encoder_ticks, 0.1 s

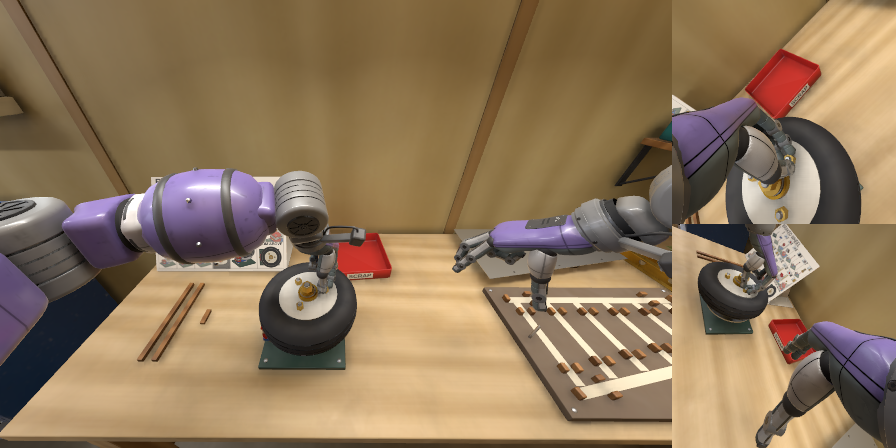R joints 48 64 -2 123 87 -87 -7, 416 -266 1070, 0 0 -100, 70 71 0, 96, tips 15 -12 123, 23 106 124, 6 106 125, -10 40 66. L joints 109 30 -87 109 66 -83 67, 475 24 995, -25 6 -97, -95 20 25, 3, tips 15 -38 124, 24 -57 125, 6 -54 125, -10 -41 59. Torso joints 455. Base. Head 0 34. Camera 164 0 1360, 83 0 -56, 0 -100 0
2595,2778,2029,3449,3038,1063,1969,96,15,-12,123,23,106,124,6,106,125,-10,40,66,3291,2392,1053,3285,2804,1102,2816,3,15,-38,124,24,-57,125,6,-54,125,-10,-41,59,455,0,0,2048,2049,2439

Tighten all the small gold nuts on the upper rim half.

2596,2777,2029,3449,3038,1063,1969,96,15,-12,123,23,106,125,7,107,125,-10,40,66,3290,2394,1053,3287,2807,1107,2802,0,16,-51,119,22,-48,122,6,-49,122,-10,-41,58,455,0,0,2048,2049,2439
